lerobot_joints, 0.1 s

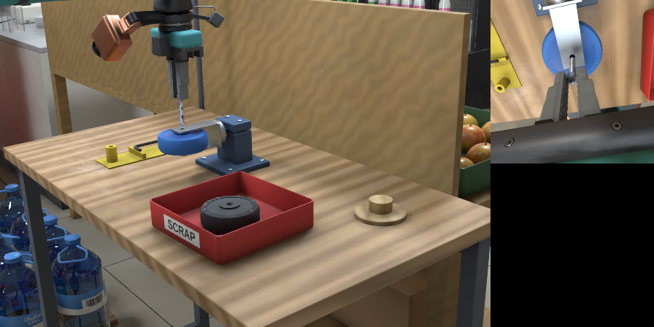R joints -35 -6 100 0 86 -170, 493 307 178, 0 0 -100, 43 -90 0, 12. Camera 330 -959 481, 21 92 -34, 97 -23 -4
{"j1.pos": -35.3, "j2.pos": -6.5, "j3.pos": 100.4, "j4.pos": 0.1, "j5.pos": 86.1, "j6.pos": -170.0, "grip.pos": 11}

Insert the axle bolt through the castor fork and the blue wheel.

{"j1.pos": -35.4, "j2.pos": -6.5, "j3.pos": 100.7, "j4.pos": 0.1, "j5.pos": 85.7, "j6.pos": -170.0, "grip.pos": 0}
